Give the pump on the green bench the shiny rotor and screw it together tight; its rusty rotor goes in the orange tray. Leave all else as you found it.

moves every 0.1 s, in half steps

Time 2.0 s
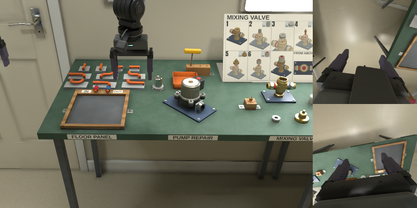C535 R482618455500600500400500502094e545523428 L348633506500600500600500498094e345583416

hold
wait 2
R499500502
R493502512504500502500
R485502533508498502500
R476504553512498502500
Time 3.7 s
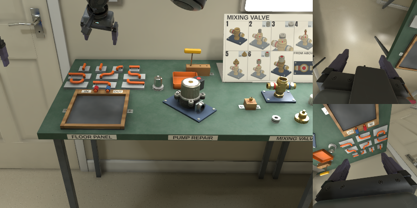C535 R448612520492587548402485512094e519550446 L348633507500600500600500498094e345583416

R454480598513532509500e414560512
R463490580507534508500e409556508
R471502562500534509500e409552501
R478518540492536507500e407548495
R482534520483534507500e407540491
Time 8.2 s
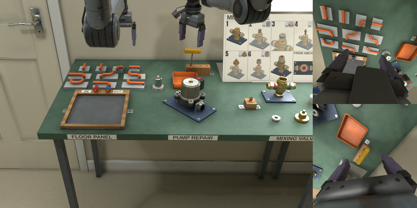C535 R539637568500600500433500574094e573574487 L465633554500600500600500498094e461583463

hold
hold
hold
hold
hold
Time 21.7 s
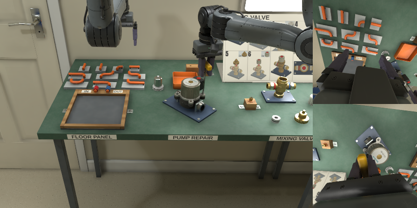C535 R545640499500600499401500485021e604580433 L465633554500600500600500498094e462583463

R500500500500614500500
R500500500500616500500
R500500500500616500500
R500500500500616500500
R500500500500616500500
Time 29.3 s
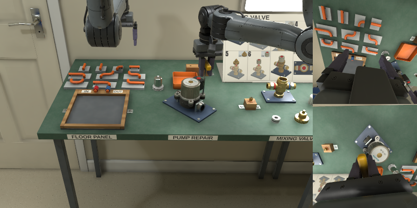C535 R545640499500600500400500496021e604580433 L465633554500600500600500498094e462583463

R500500500500616500500
R500500500500614500500
R500500500500616500500
R499498502500616500500
R500500500500614500500
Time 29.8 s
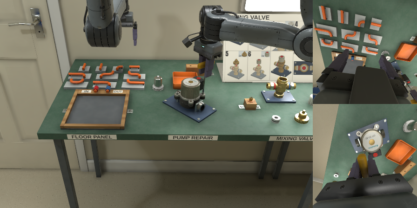C535 R545640500499600500451500587021e605581439 L465633554500600500600500498094e462583463

R500500500500614500500
R498500499500616500500
R500500500498612499500e501502523
R500500500498596499500
R500500500500574500500e501500503
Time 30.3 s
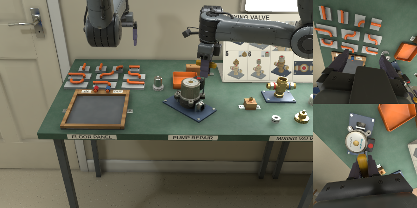C535 R545640500500600500546500589021e605581446 L465633554500600500600500498094e462583463

R500500500500542500500
hold
hold
R499500502
R499502502
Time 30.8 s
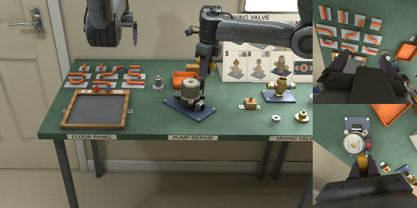C535 R545640500500600500557500582021e605581446 L465633554500600500600500498094e462583463

R500506500
R501508498
R500506500
hold
R500500500
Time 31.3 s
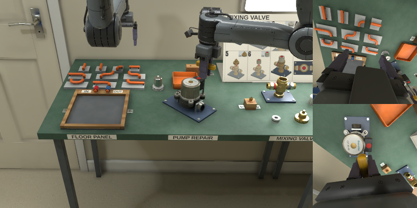C535 R545641500500600500556500583021e603581444 L465633554500600500600500498094e462583463

hold
R500500500502496501500
R500500500500470500500
R500500500500440500500
R500500500500414500500
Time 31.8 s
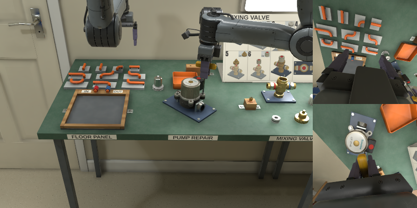C535 R545641500499600500528500596021e603581442 L465633554500600500600500498094e462583463

R500500500500396500500
R500500500500388500500
R500500500500388500500
R500500500500386500500
R500500500500388500500
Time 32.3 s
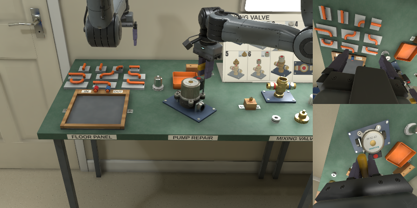C535 R545641500500600500429500571021e604580435 L465633554500600500600500498094e462583463

R502500501500388500500
R502500501502388501500
R502500501502388501500
R500500500501388498500
R499500502501388498500
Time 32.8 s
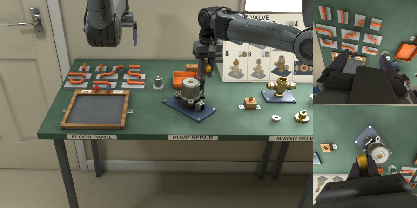C535 R545641500500600499404500472021e602579430 L465633554500600500600500498094e462583463

R502500501500388500500
R502500501502388501500
R500500500503386499500
R499500502501386498500
R499500502500388500500
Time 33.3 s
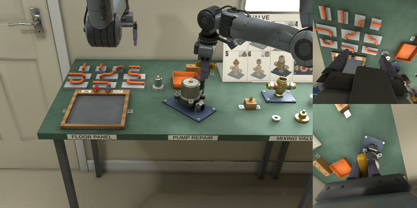C535 R545641500500600500480500402021e600580428 L465633554500600500600500498094e462583463

R499500502500388500500
R500500500500388500500
R500500500500388500500
R500500500502388501500
R500500500500386500500
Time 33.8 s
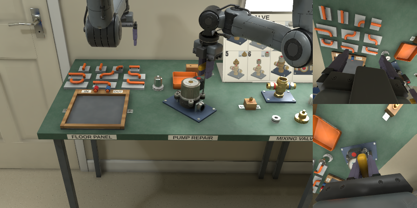C535 R545641500500600500577501436021e594580428 L465633554500600500600500498094e462583463

R500500500501388498500
R499500502500388500500
R500500500500388500500
R500500500500388500500
R500500500500388500500e491502504
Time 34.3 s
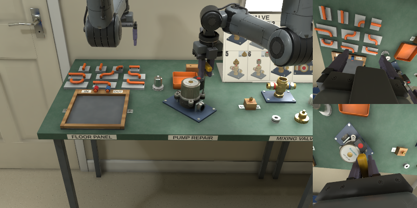C535 R545641500500600500593500537021e586581431 L465633554500600500600500498094e462583463

R500500500500388500500e503500499
R500500500502390501500e502500501
R500500500500406500500e488502500
R500500500500428500500
R500494500
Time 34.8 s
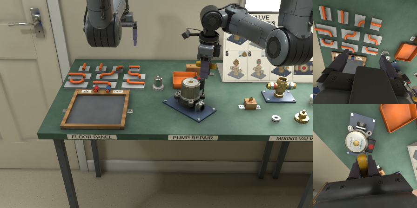C535 R545641500499600500534500594021e585582431 L465633554500600500600500498094e462583463

R500488500500504500500
R500492500500540500500
R500498500500566500500
R502498501500586500500
R500498500500602500500
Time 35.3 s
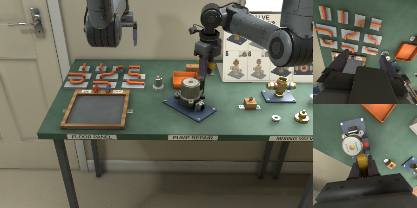C535 R545640500499600500579500562021e585581428 L465633554500600500600500498094e462583463

R500500500500610500500
R500500500502610501500
R500500500502612501500
R500500500500612500500
R500500500500610500500
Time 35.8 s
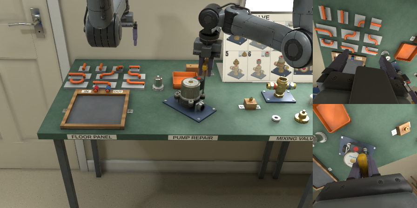C535 R545640500500600501592500461021e594580427 L465633554500600500600500498094e462583463

R500500500500610500500
R500500500500610500500
R500500500500610500500
R500500500500612500500
R500500500500612500500
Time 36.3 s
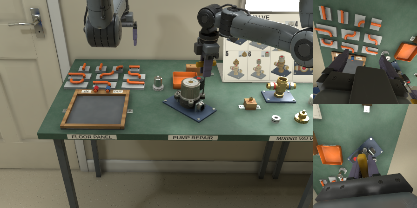C535 R545640500500600500511500401021e600580428 L465633554500600500600500498094e462583463

R500498500500610500500
R502498501500610500500
R500500500500612500500
R499500502500612500500e515500519
R500500500500610500500
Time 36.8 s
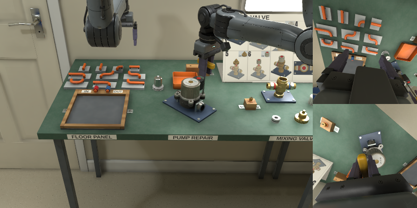C535 R545640500500600500419500442021e603579431 L465633554500600500600500498094e462583463

R500500500500610500500
R500500500500612500500
R500500500500612500500
R500500500500612500500
R500500500500610500500
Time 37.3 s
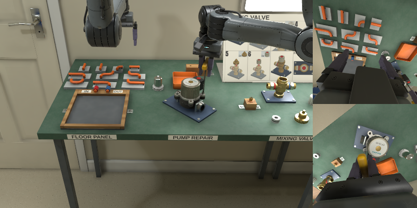C535 R545640500500600500410500543021e605580436 L465633553500600500600500498094e462583463

R500500500500610500500
R500500500500610500500
R500500500500612500500
R500500500500612500500
R498500499500610500500
